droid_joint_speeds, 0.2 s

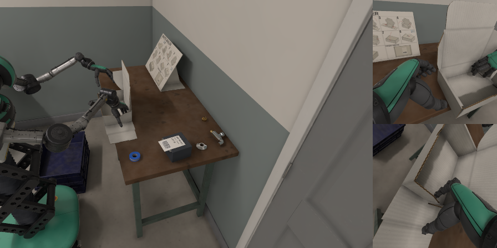R joints 73 5 -66 63 57 -73 -34, 585 55 912, 23 -33 -91, 20 94 -29, 96, tips 15 -5 125, 21 82 128, 5 131 107, -13 131 105, -30 123 85. L joints 21 43 13 89 83 -70 1, 545 363 995, 13 -65 -75, -98 1 -18, 80, tips 15 1 124, 21 -94 125, 4 -94 125, -13 -95 121, -27 -92 108. Torso joints 275. Base. Camera 490 -1038 1771, 32 71 -63, 93 -35 8

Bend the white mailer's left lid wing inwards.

[0.00, -0.01, 0.00, -0.01, 0.00, 0.00, 0.00, 0.00, -0.001, -0.060, -0.031, -0.012, 0.101, -0.070, 0.000, 0.000, 0.000, 0.000, 0.000, 0.000, 0.000, 0.004, -0.005, 0.00, 0.00, 0.00, -0.01, 0.00, 0.00, 0.00, 0.17, 0.000, 0.000, 0.000, 0.000, 0.000, 0.000, 0.000, 0.000, 0.000, 0.000, 0.000, 0.000, 0.000, 0.000, 0.000, -0.001, 0.000, 0.000, 0.00]
